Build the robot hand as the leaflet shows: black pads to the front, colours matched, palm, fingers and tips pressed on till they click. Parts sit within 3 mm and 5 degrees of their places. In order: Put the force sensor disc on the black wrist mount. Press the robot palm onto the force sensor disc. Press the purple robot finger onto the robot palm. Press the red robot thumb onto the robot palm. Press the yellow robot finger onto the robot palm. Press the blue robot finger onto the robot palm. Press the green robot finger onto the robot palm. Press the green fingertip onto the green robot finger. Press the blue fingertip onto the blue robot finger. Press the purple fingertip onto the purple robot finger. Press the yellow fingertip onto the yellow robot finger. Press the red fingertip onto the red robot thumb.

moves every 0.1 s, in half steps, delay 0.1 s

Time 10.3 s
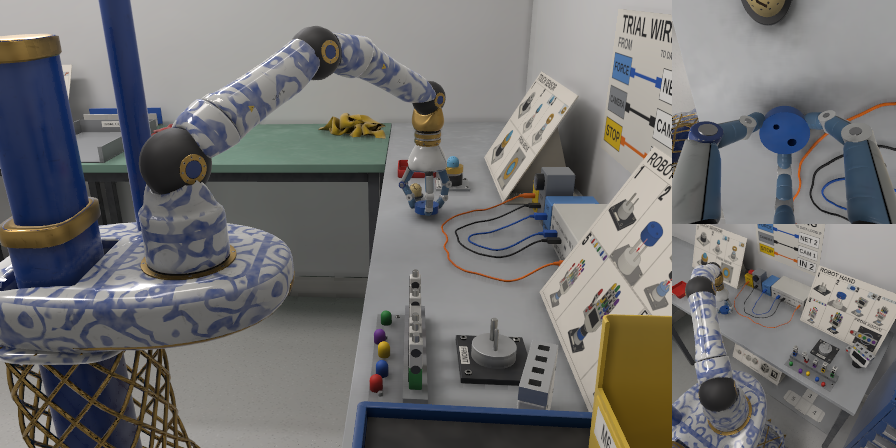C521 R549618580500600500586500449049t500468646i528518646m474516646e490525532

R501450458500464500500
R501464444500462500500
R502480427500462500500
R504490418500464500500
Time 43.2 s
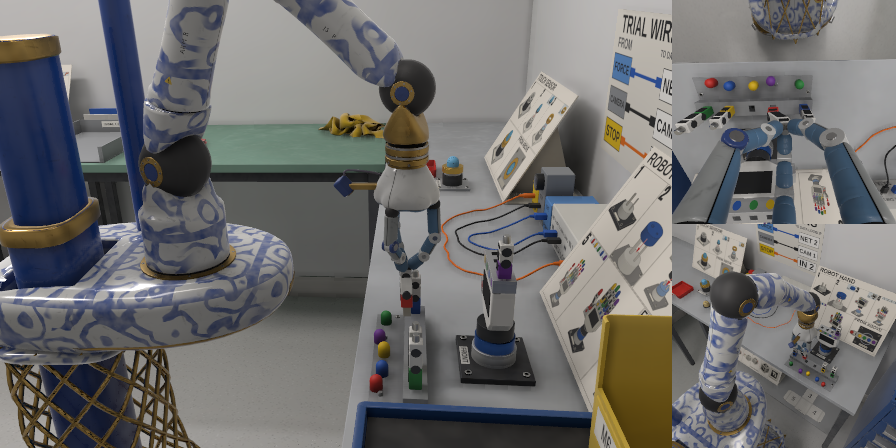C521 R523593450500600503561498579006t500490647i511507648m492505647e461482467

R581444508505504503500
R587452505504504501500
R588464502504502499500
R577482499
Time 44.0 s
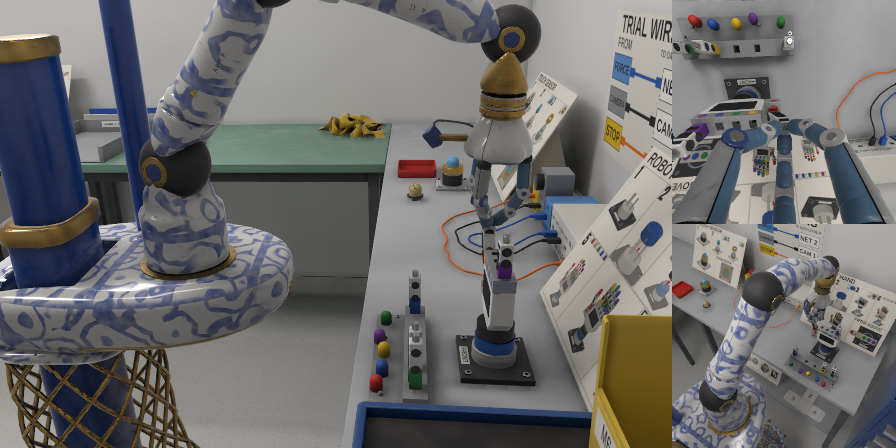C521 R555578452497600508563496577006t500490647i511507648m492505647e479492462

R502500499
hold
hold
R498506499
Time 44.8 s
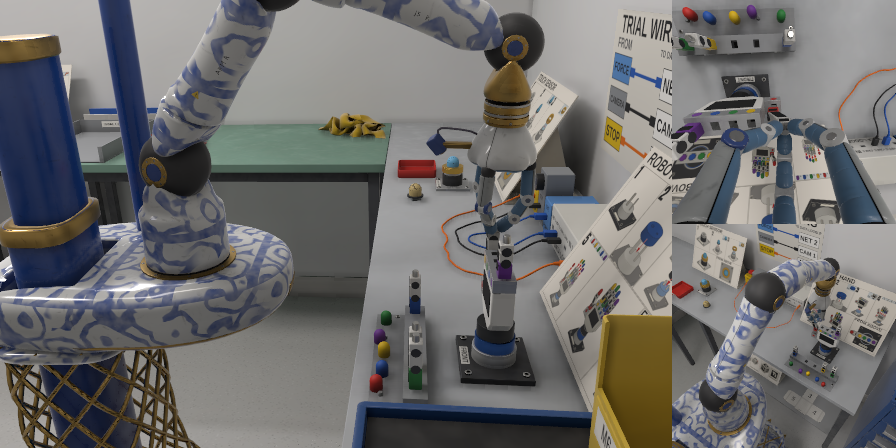C521 R555580451498600508563495577006t500490647i511507648m492505647e480493461

R500508500
hold
hold
hold
R500508500
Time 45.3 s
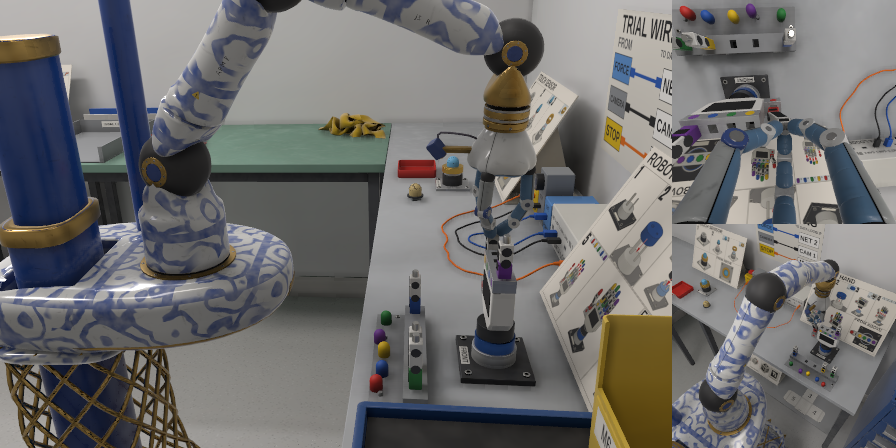C521 R555582451498600508563495577006t500490647i511507648m492505647e481493461

R500516500
R499520498
R499520498
R499522498
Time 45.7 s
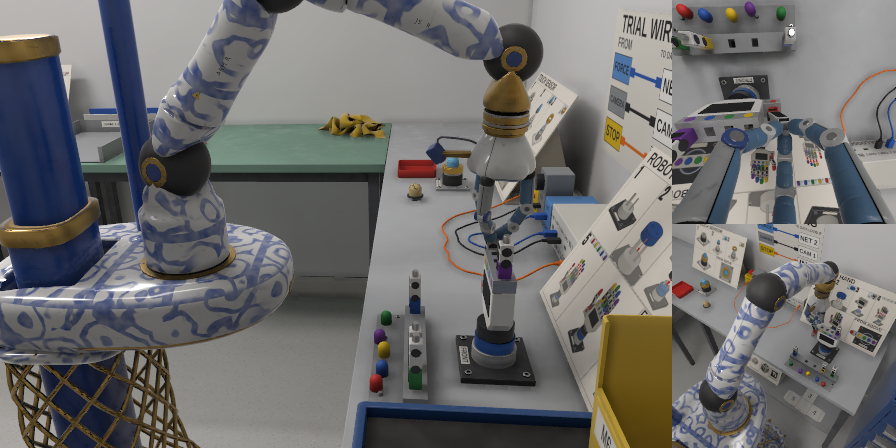C521 R555583452498600508563495577006t500490647i512507648m492506647e481494461

R501526498
R501520498
hold
R499514498
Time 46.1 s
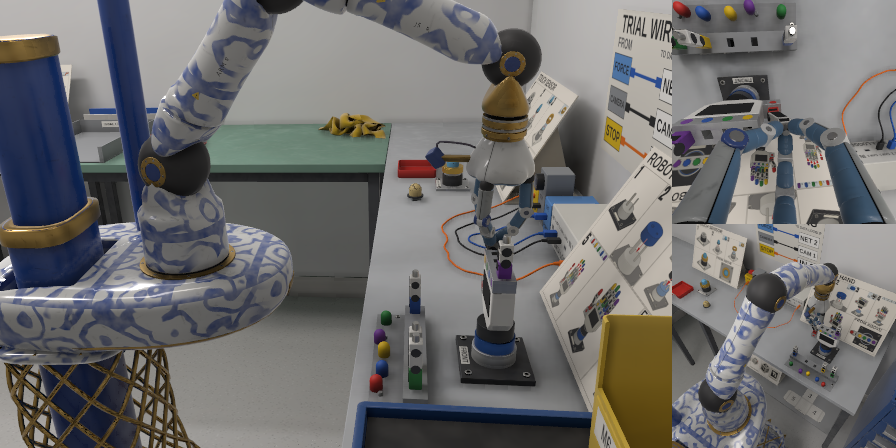C521 R555585452498600508563495577006t500490647i512507648m492506647e481494461

R499506498
R499500498
R500494500500500500500
R500492500
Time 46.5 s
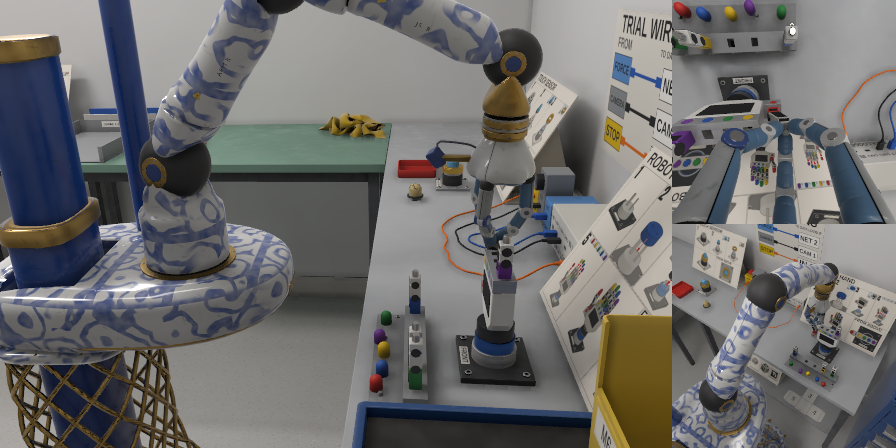C521 R555585451498600508563495577006t500490647i512507648m492506647e481494461

hold
hold
Rt500512493i483490489m515490490
Rt500505497i491495494m506495495
Rt500496499i500500498m496501499
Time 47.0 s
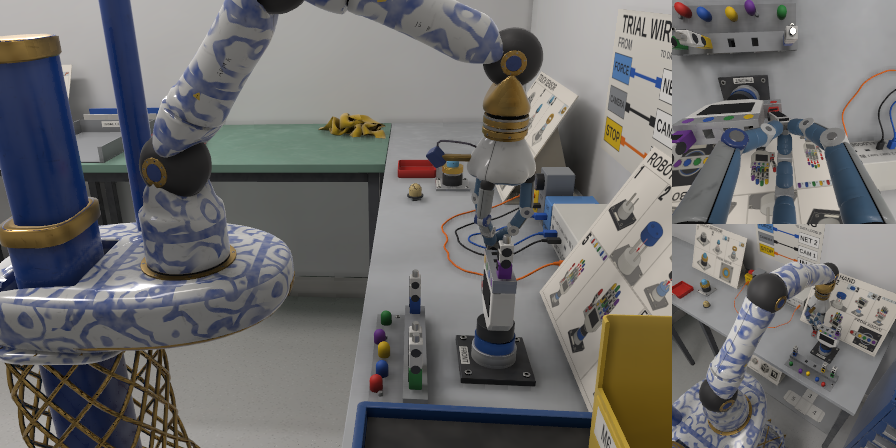C521 R555584451498600508563495577006t500490647i512507648m492506647e481494461

Rt500493500i503502499m493504500
Rt500493500i504503500m493504500
hold
Rt500499500m498501500
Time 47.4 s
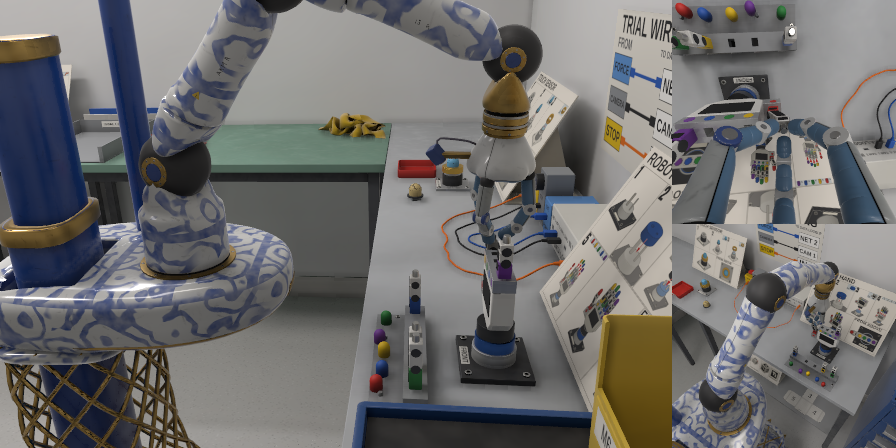C521 R555584451498600508563495577015t500484647i513508646m487508646e481493461

hold
hold
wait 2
R498478499
R495460497
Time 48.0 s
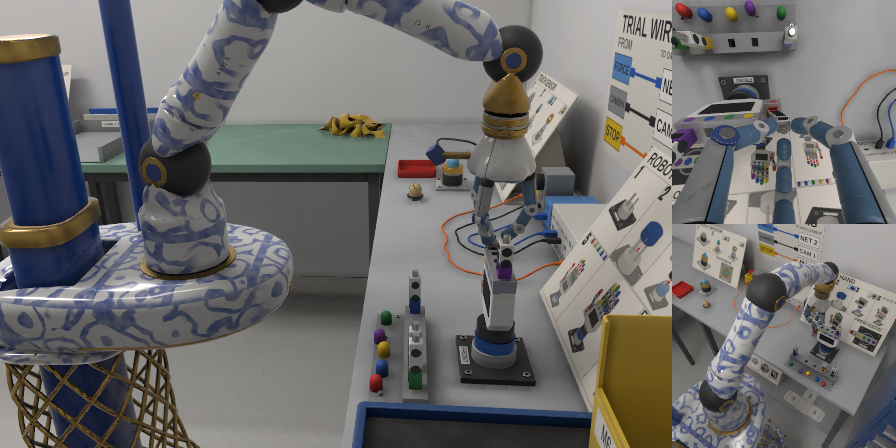C521 R555583451498600508563495577019t500482647i515509647m485509647e481493461

R481464484498498499500
R462484467496498499500
R442510450496498499500t500499500
R431530438496498499500
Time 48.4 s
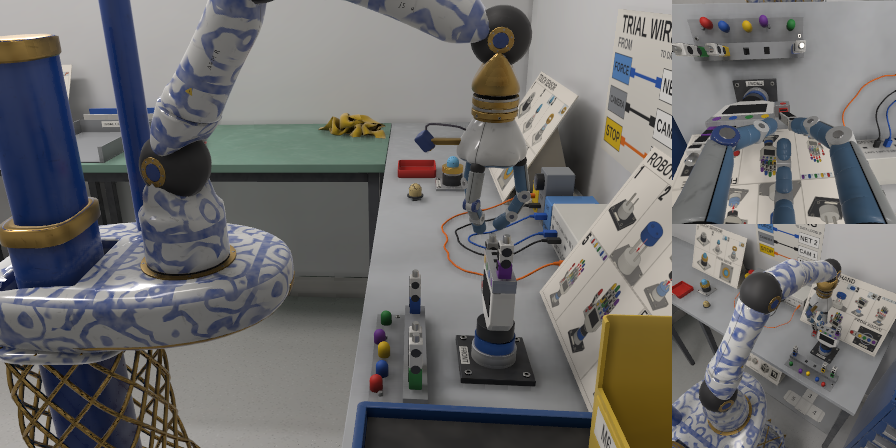C521 R550578446499600506563496578019t500483647i515509647m485509647e476490461

R426542436496498499500
R426544436494498500500
R426546436494496500500
R431546438
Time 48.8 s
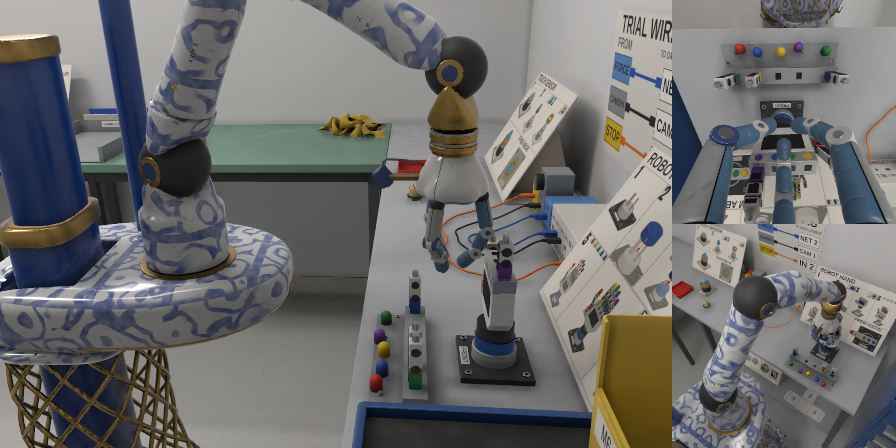C521 R534587433500600502561498579020t500482647i515509647m485509647e468487459

R445548451496498501500
R464546468
R483534484
R494518493
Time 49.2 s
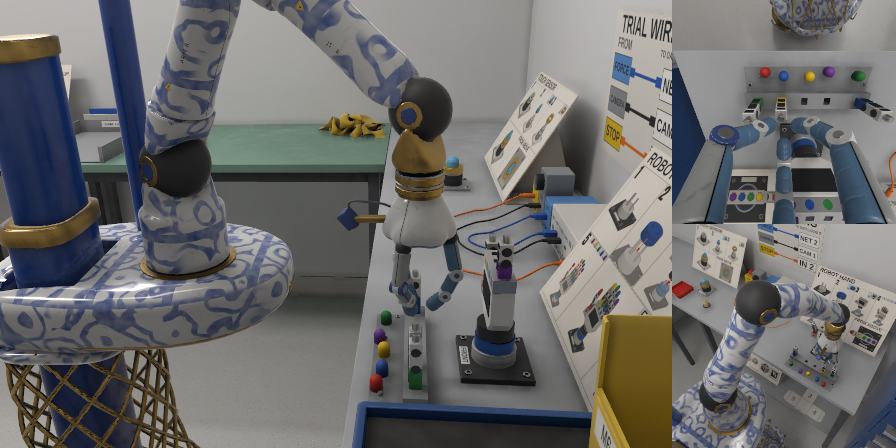C521 R524596424500600501560499580020t500482647i515509647m485509647e465487456

R498508501
hold
hold
hold
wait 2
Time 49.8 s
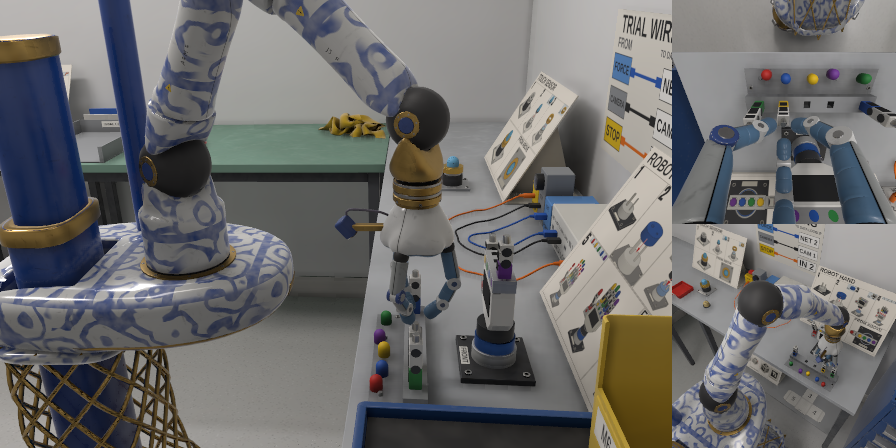C521 R524598423500600500560500580020t500482647i515509647m485509647e466487455

hold
R502498499
hold
R500500500
hold
R500502500
R500514500
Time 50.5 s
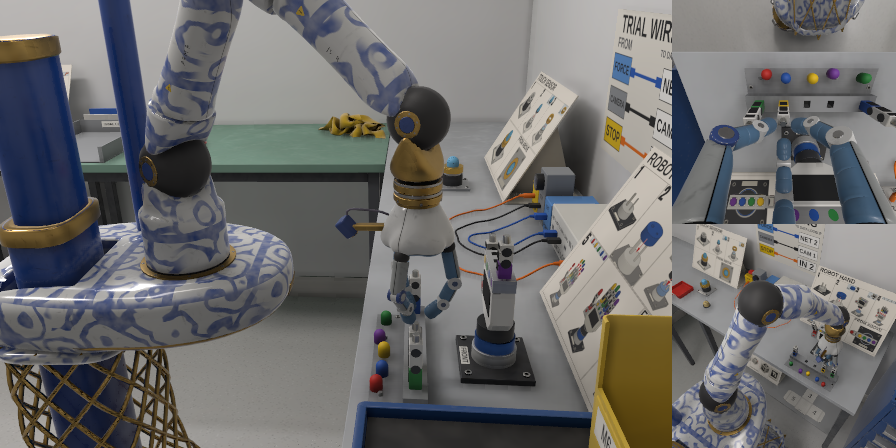C521 R524598423500600500560500580020t500482647i515509647m485509647e466487455

R500528500
R500526500
R502516499
R500506500
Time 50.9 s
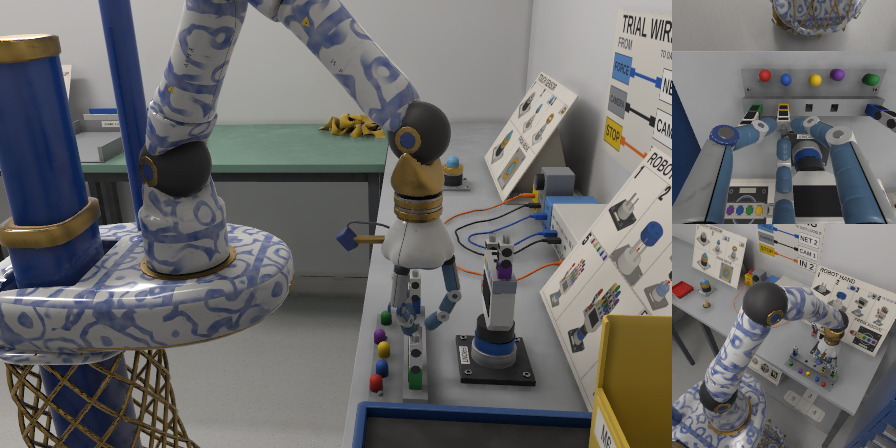C521 R524603423500600500560500580020t500482647i515509647m485509647e468488454

hold
hold
R500500500t500503500i497498500m502499500
Rt500505500i495497500m504498500
Rt500505500m504498500
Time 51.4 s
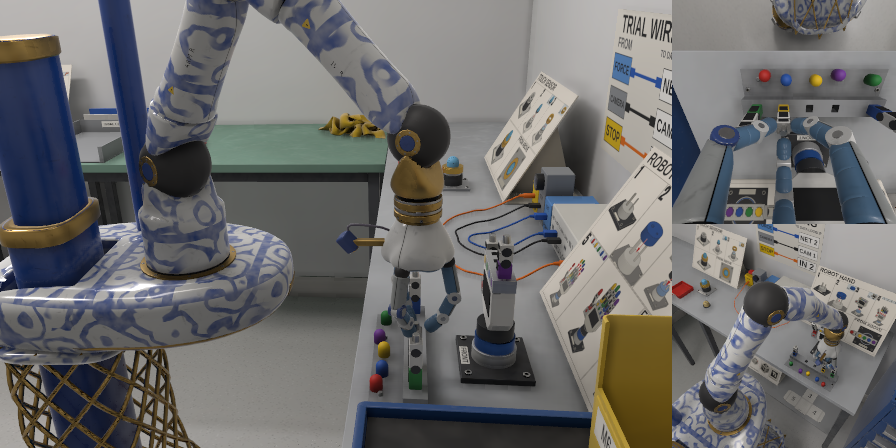C521 R524604423500600500560500580018t500483647i514508647m485508647e469489453

Rt500505500i495497500m504498500
Rt500500499i499499499m504497500
Rt500499499m504497500
Rm505497500
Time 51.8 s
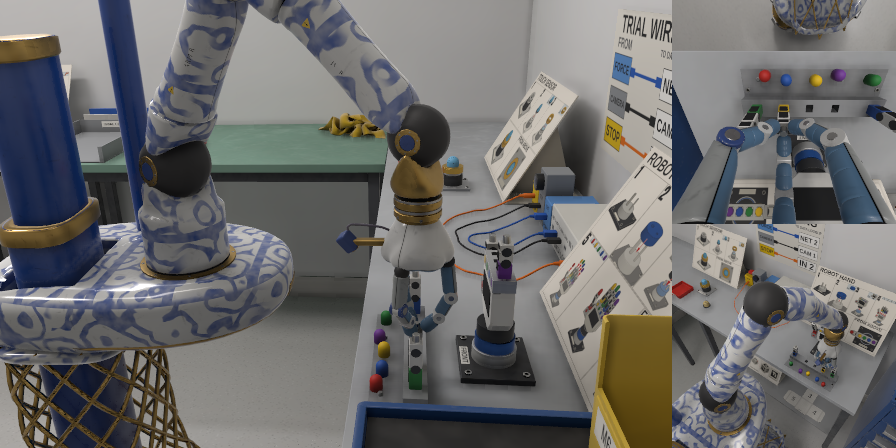C521 R524603423500600500560500580011t500486647i511507648m489506647e469489453

Rt500504499i494496498m504498498
R499498498t500507498i491495496m506497496
R499484498
R500470500t500507497i490494495m506497496
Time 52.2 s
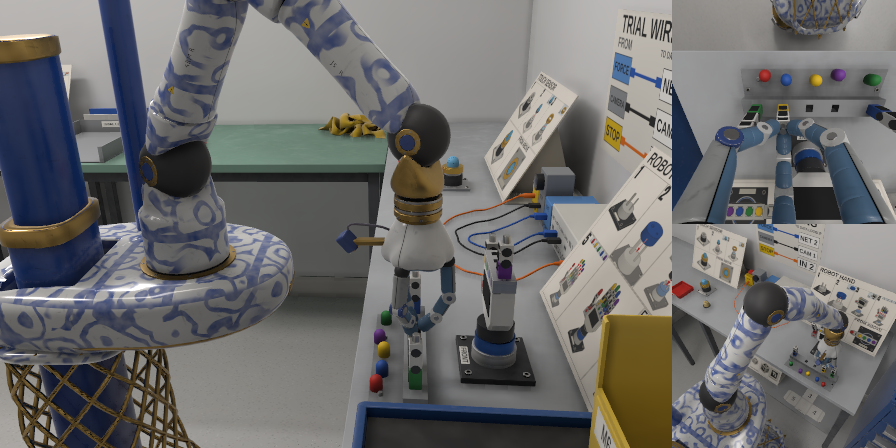C521 R524603423500600500560500580007t500487646i510507647m493504646e469489453

R500472500t500507497i490493494m507496496
R500480500t500508496i488492493m508495495
Rt500509496i488491492
hold
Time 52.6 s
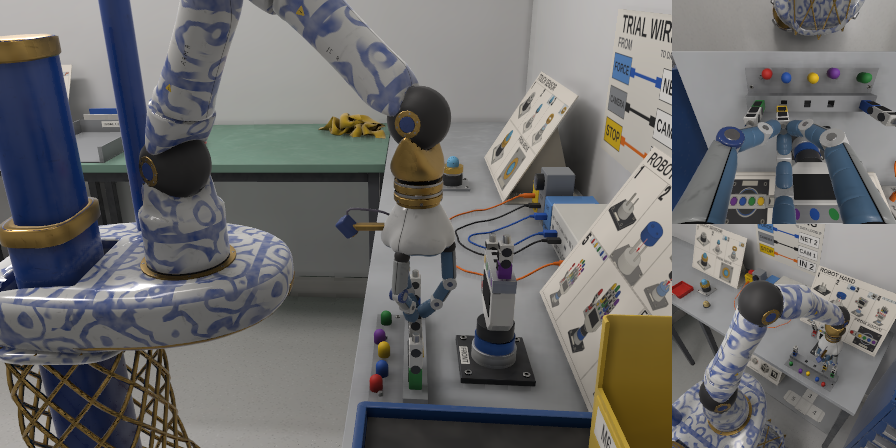C521 R524598423500600500560500580006t500487646i510507647m493504646e466487455

R500500500
hold
R501496502
R508484508
R519468517
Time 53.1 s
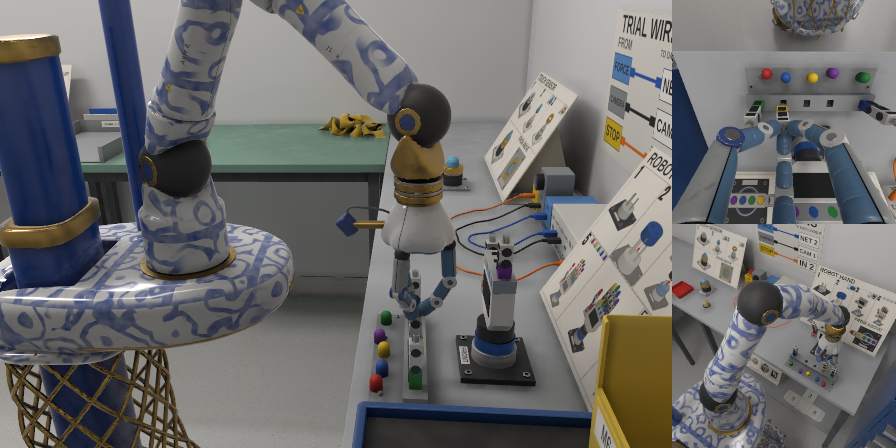C521 R524597423500600500560500580006t500487646i510507647m493504646e466487455

R530448527501502502500
R539432535503502503500
R544424540504502505500t500510495i486490491m509495494
R545424542504500505500t500511494i485489489m510494493
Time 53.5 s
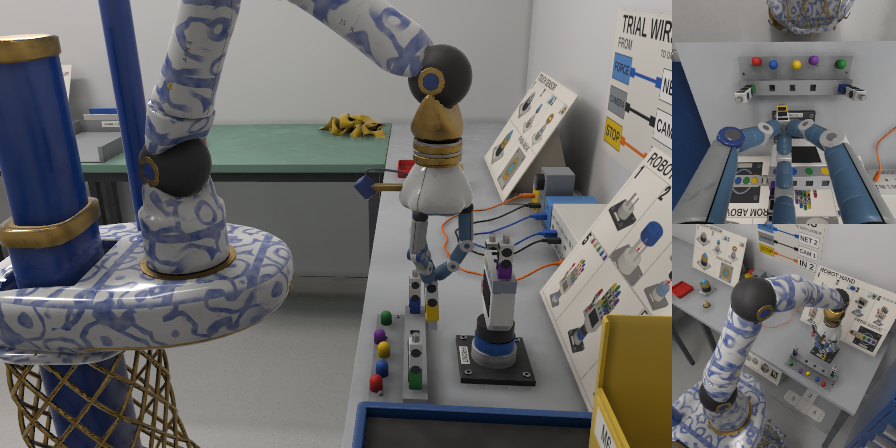C521 R531585430498600501561500579006t500487646i510507647m493504646e466486459

R547424541504500505500t500512494i484489489m513492491
R549424540505502503500t500513494i483489489
R555434534505502503500
R563446526
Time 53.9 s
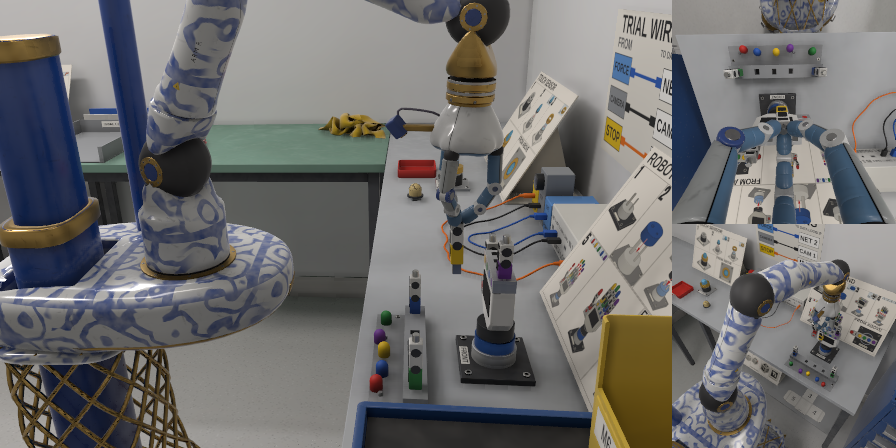C521 R541569438496600503562500579006t500488646i510507647m493504645e468486461

R563470516503500503500
R554490506
R537500500
R520502498
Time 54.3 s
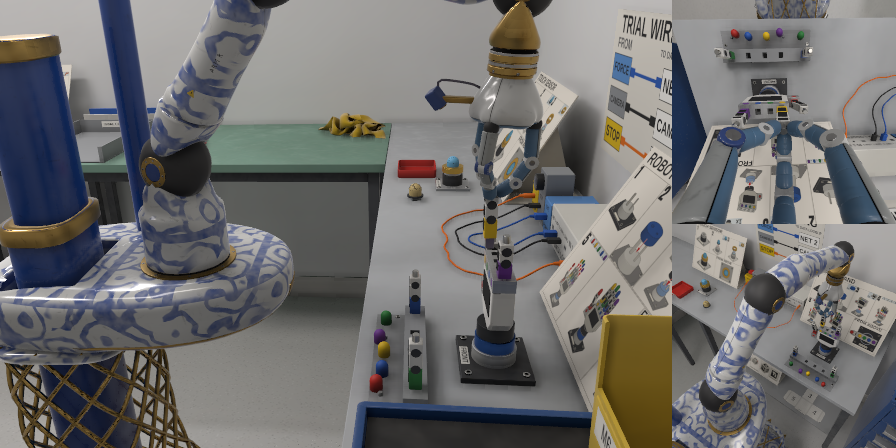C521 R552563441493600505562500579006t500488646i509507647m493504645e478492460

Rt500511494i486490490m511493492
R502500499t500509495i488491492m509495494
hold
hold
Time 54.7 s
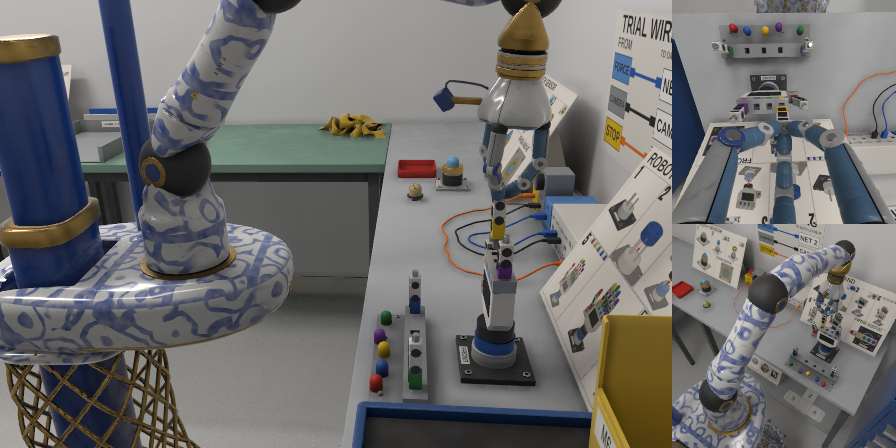C521 R555564441493600505562500579006t500488646i509507647m493504645e480493459

R499506498502498499500
R501510498
R502512499502498501500
R501510502
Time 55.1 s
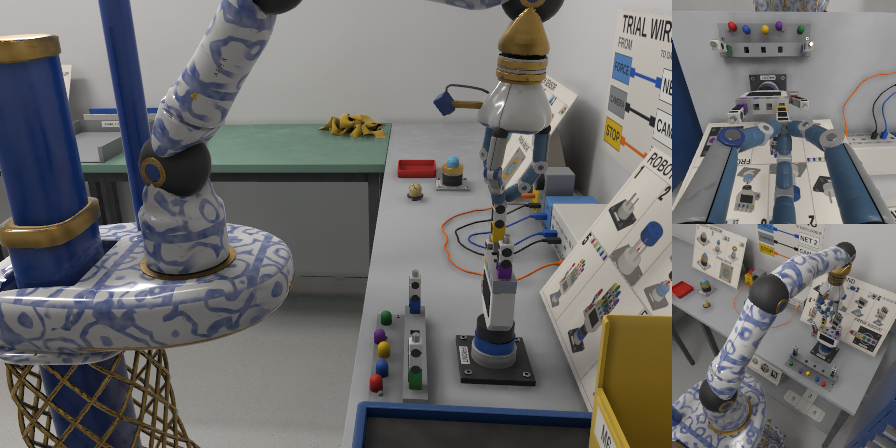C521 R555565441494600506561499579006t500488646i509507647m493504645e480494459

R500510500
R500508500
R500506500
hold
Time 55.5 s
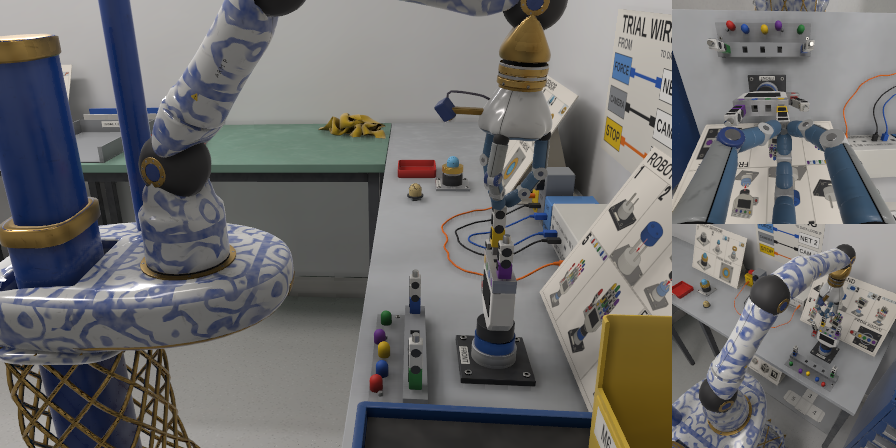C521 R555567441493600506560499580006t500488646i509507647m493504645e481494458

hold
R500508500t500511495i486490491m511493493
R500514500t500512494i484489489m513492491
R500520500i483488489
R500520500
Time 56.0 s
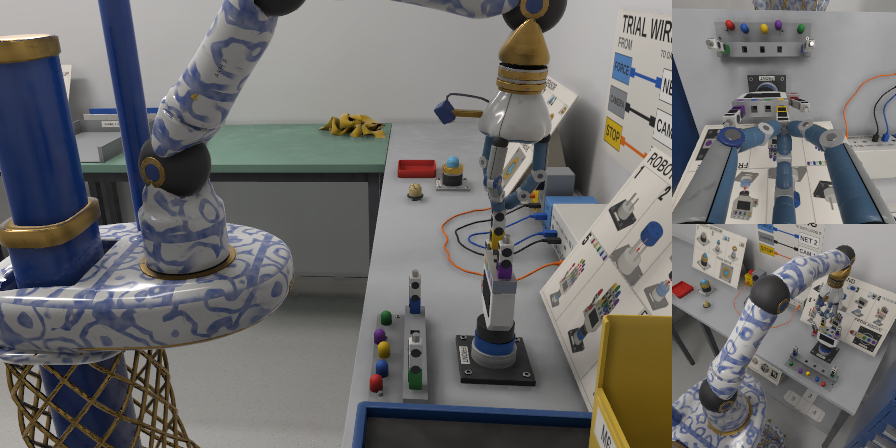C521 R555568441493600506560499580006t500488646i509507647m493504645e481494458

R500524500
R502526499
R502520499
R500518500
